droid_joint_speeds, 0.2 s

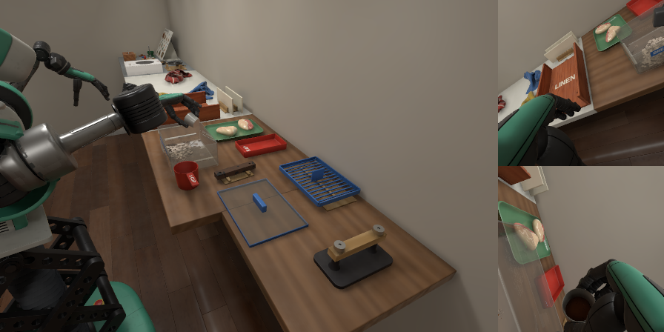R joints 111 5 -103 90 -144 94 -113, 589 31 170, 43 -51 -74, 90 21 38, 39, tips 15 16 124, 21 70 125, 3 70 125, -12 63 122, -28 90 109. L joints -12 62 59 135 79 -101 20, 345 392 202, 0 0 -100, -100 0 0, 96, tips 15 12 123, 21 -106 124, 4 -106 125, -13 -107 122, -28 -104 102. Torso joints 241. Base. Camera 132 -839 560, 55 64 -53, 76 -65 0

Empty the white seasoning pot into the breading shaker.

[0.11, -0.36, -0.41, -0.16, -0.13, 0.05, -0.49, 0.75, 0.000, 0.000, 0.000, 0.000, 0.000, 0.000, 0.000, 0.000, 0.000, 0.000, 0.000, 0.000, 0.000, 0.000, 0.000, 0.00, 0.00, 0.00, 0.00, 0.00, 0.00, 0.00, 0.00, 0.000, 0.000, 0.000, 0.000, 0.000, 0.000, 0.000, 0.000, 0.000, 0.000, 0.000, 0.000, 0.000, 0.000, 0.000, 0.000, 0.000, 0.000, 0.00]
